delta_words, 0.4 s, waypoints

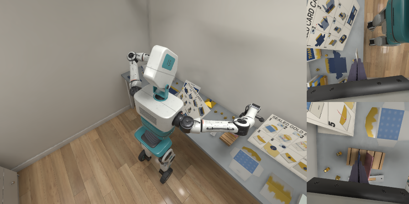R 720 995 616, 0 100 0, -81 0 -59, 2. L 91 781 956, 0 100 0, -68 0 -73, 2. Base. Camera 1909, -2 72 69, 100 3 0

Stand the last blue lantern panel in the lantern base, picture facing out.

R left 3 up 136 away 6 tipaway 1 ccw 26 close 2 L right 0 close 2 B500500500
